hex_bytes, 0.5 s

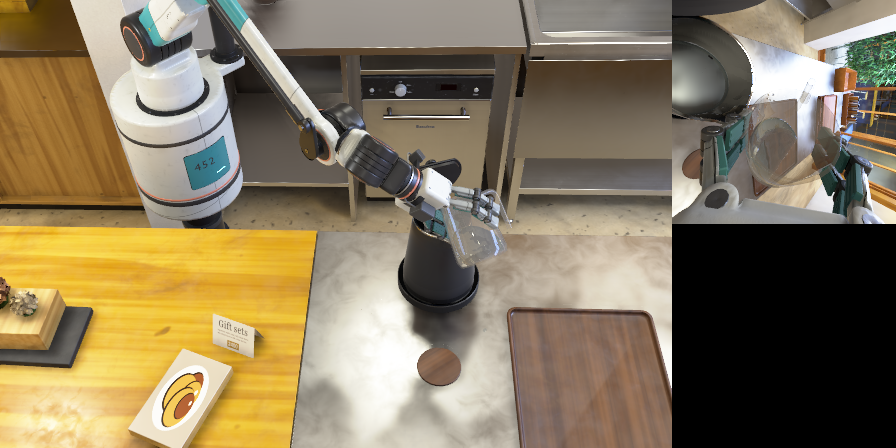R 196 1026 951, 73 68 1, 65 -70 -30, 92. Camera 1305, -4 73 68, 100 6 0

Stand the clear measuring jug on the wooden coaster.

6157C97D27A37C4C6158A
